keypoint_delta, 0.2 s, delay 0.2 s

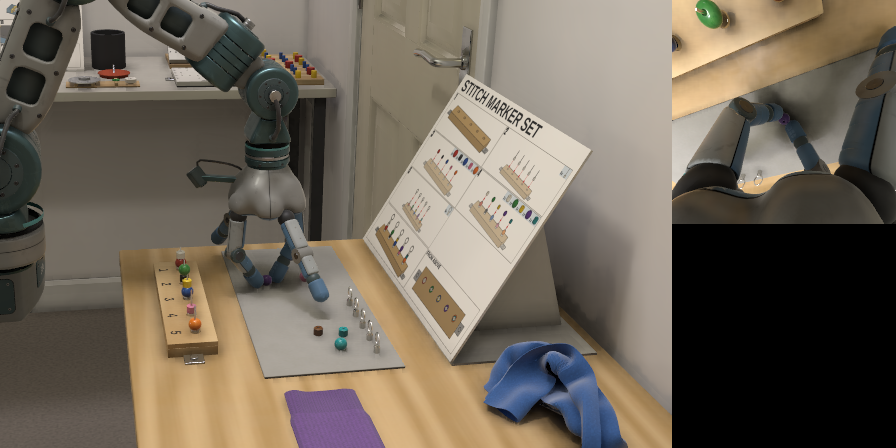R -76 559 1332, 1 100 0, 78 -1 62, 12, tips 0 -15 157, 124 0 139, 0 16 158, -124 0 139. Base. Camera 580, 1 34 94, 100 -4 0

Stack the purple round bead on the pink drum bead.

R496495494503500502496500497t500500499i498500502m500498499r502500502
